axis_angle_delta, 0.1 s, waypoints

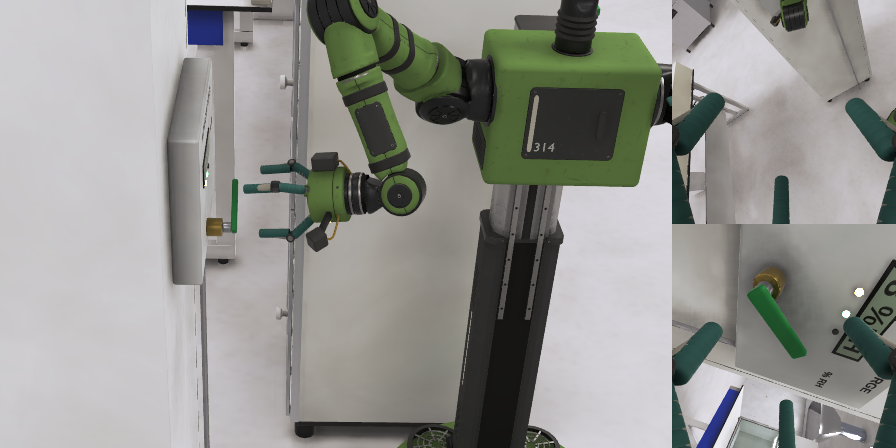R 311 -523 1176, -19 -97 -18, 71 -26 66, 102. L 404 67 1379, 6 -86 -51, -99 3 -17, 102. Camera 1785 -480 2052, -85 5 -53, 3 100 4

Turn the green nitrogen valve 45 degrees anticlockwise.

right position: 1.0 5.3 0.9; rotation: 0.48 0.82 -0.31 0.2
left position: 0.0 0.0 0.0
